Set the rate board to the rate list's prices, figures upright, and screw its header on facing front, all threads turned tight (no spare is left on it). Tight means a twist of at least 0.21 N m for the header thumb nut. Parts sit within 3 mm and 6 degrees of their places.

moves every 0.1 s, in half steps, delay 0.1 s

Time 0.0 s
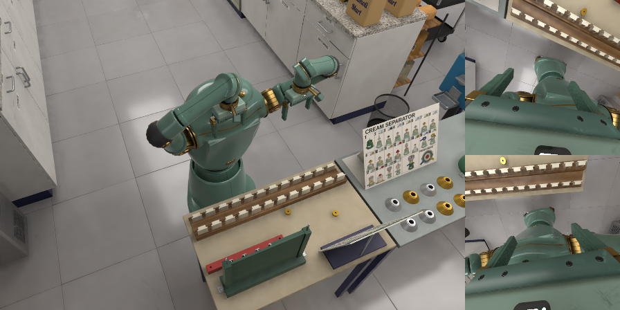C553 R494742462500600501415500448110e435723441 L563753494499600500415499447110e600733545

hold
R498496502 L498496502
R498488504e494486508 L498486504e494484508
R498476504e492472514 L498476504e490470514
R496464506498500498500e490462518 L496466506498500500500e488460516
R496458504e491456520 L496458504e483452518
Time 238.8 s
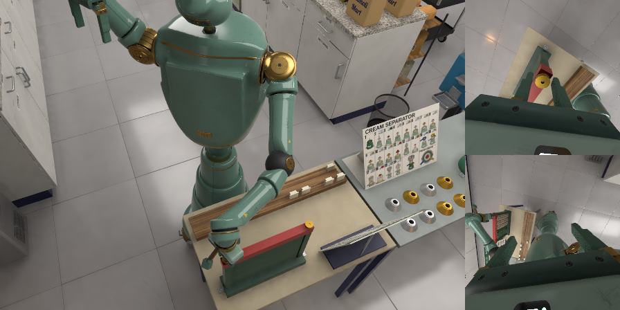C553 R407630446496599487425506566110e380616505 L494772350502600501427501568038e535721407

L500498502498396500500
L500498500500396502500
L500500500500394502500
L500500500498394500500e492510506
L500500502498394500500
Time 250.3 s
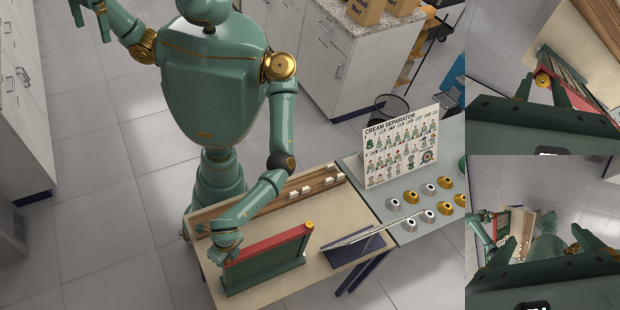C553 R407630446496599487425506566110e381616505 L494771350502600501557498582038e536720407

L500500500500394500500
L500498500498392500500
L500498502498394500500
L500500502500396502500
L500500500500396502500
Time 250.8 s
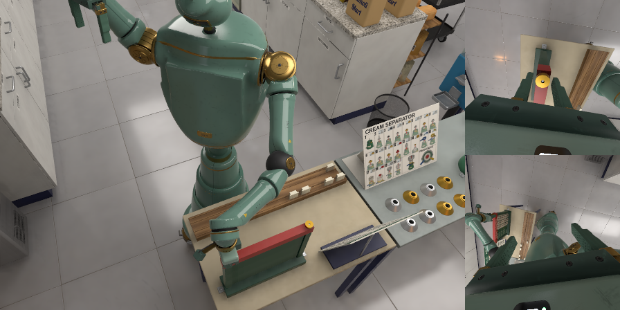C553 R407630446496599487425506566110e381616505 L494771350502600500459500591038e535720407

L500498500500394500500
L500498500500394500500
L500498500498396500500
L500500502498396500500e494508506
L500500502498396502500
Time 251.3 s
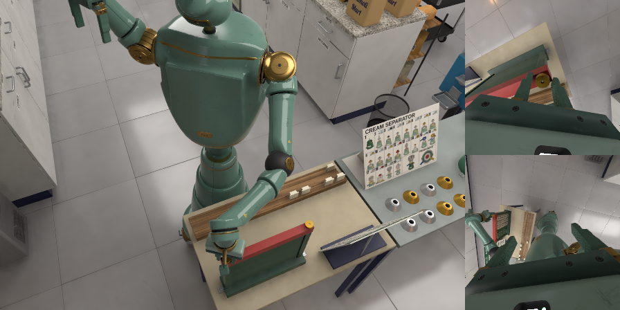C553 R407630446496599487425506566110e381616505 L494771350502600501401502514038e535721407

L500500500500396502500
L500500500500396502500
L500498500498394500500
L500498502500394500500
L500498502500410502477
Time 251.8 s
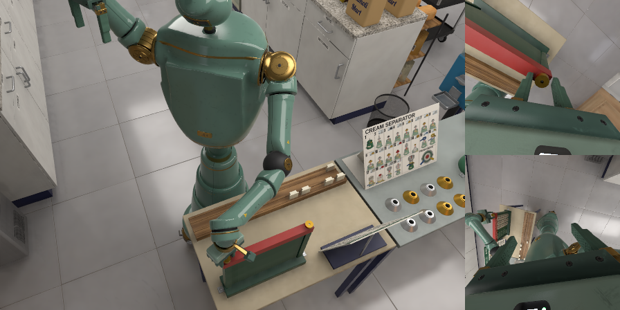C553 R407630446496599487425506566110e380616505 L494772350502600501435502424038e533722408

L500500500500484500500
L500500500500562500500
L500500500500600500500
L500500500500608500500
L500500500500608500500
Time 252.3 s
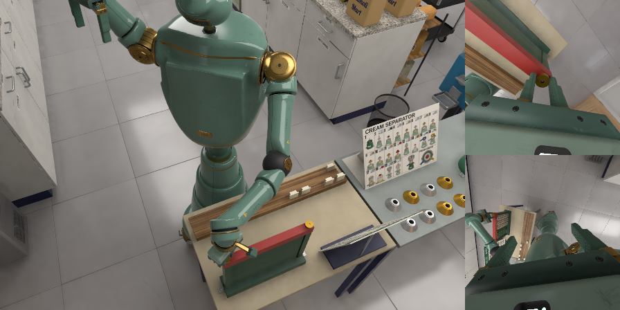C553 R407630446496599487425506566110e380616505 L494771350502600501439502421026e533722408

L500500500500606498500
L500500500500604498500
L500500500500604498500
L500500500500606498500
L500500500500606498500
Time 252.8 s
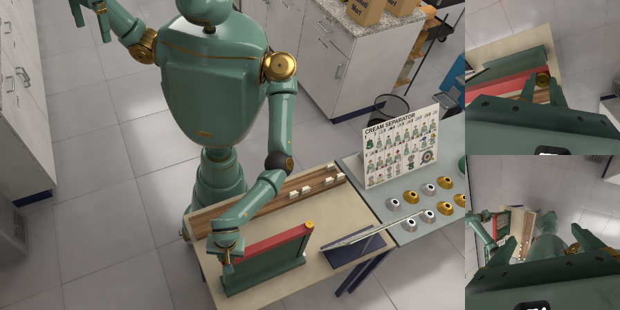C553 R407630446496599487425506566110e380616505 L494771350501600501402501521026e534722408

L500500500500608498500
L500500500500604498500
L500500500500606498500
L502500500500608498500
L502500500500606498500
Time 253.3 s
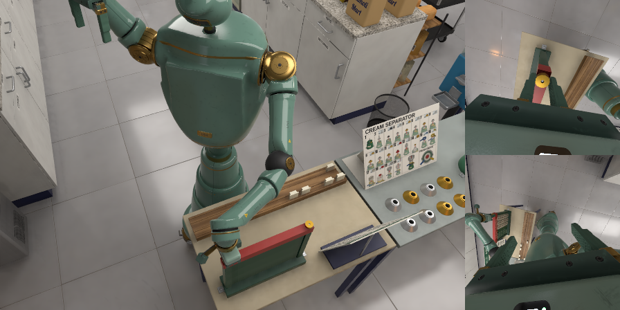C553 R407630446496599487425506566110e380616505 L493771350501600501466499594026e535721407

L500500500500606498500
L500500500500604498500
L500498500500604500500
L502498500500606500500
L502498500500606498500
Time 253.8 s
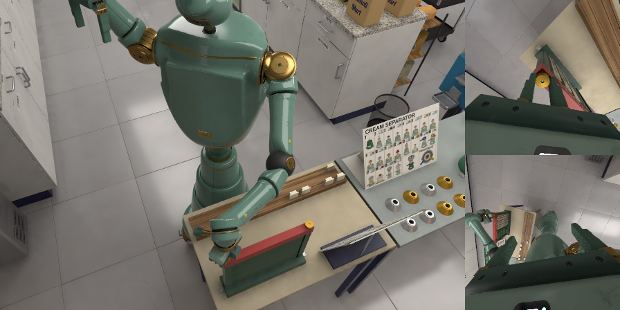C553 R407630446496599487425506566110e380616505 L493772350501600501561498579026e535720407

L502498500500606498500
L500498500500606498500
L500498500502608498500
L500498500502608498500
L500498500500606498500
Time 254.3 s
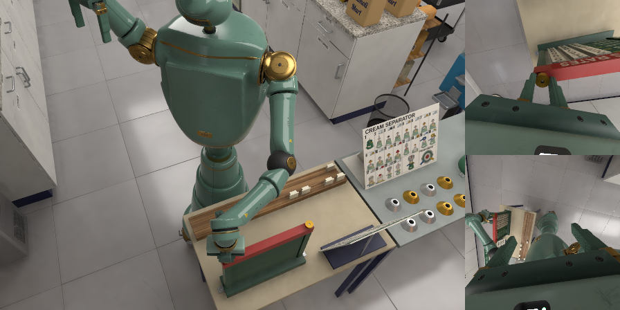C553 R407630446496599487425506566110e380616505 L493772350501600501600499500026e536720407

L500500500500490500500
hold
hold
hold
hold
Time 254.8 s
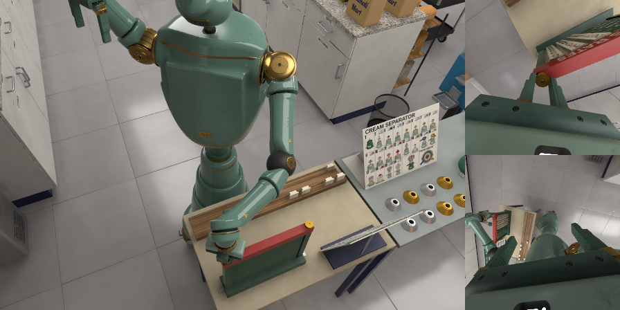C553 R407630446496599487425506566110e380616505 L493772350501600501597499474026e536719406

L500500502500508500500
L500500502500516500500
L500500502500520500500
L500500502500522500500
L500500500500524500500
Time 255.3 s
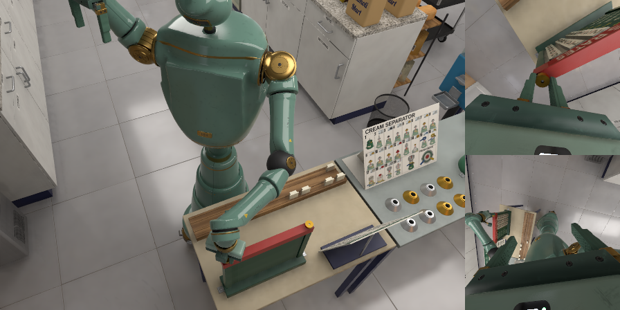C553 R407630446496599487425506566110e380616505 L493772350501600501594499466026e536719406

L500500500500522500500
L500500502500514500500
hold
hold
L500500500500502500519
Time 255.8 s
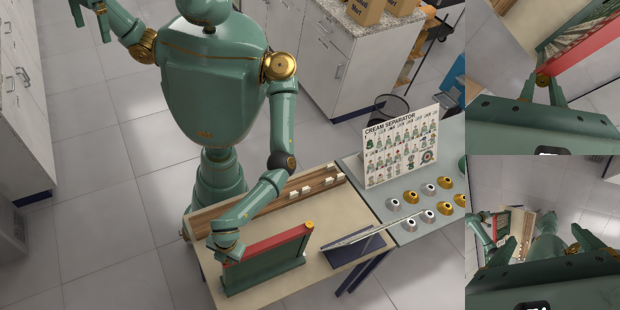C553 R407630446496599487425506566110e380616505 L493772350501600501590499456027e536719406

hold
hold
L500498500
L500488502500500500514
L500472502
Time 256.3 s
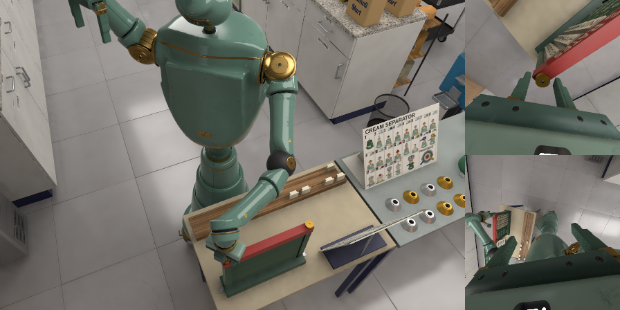C553 R407630446496599487425506566110e380616505 L493772350501600501589499455046e536719406

L488454506
L468434515500498500500
L441440526
L413462538
L397480545
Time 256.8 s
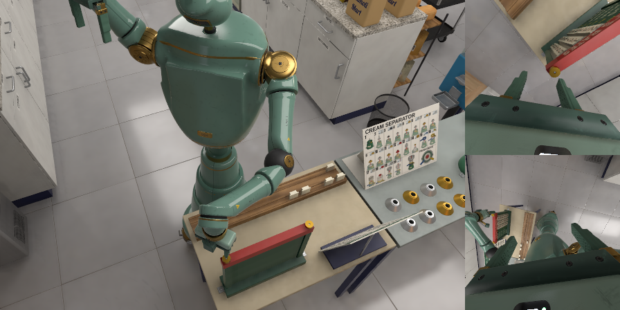C553 R407630446496599487425505566110e380616505 L486759352501600501590499456060e533715404

L391486547
L397488545
L399486545
L417488536
L443490526
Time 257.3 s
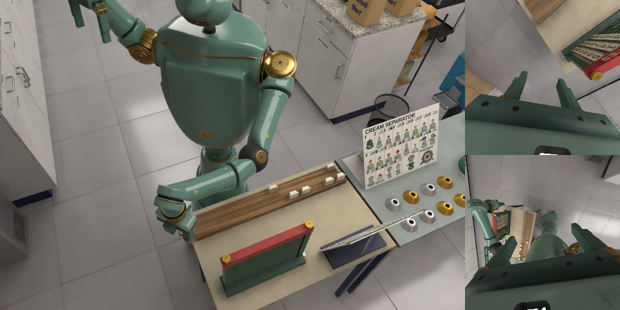C553 R407630446496599487425505566110e380616505 L455754365501600501590499456060e513711406

L468494515
L488498504
hold
hold
hold
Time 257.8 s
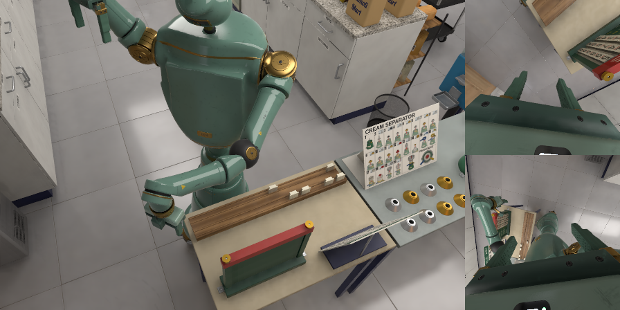C553 R407630446496599487425505566110e380616505 L449754368501600501590500456060e506708408

hold
hold
L502500502
hold
hold
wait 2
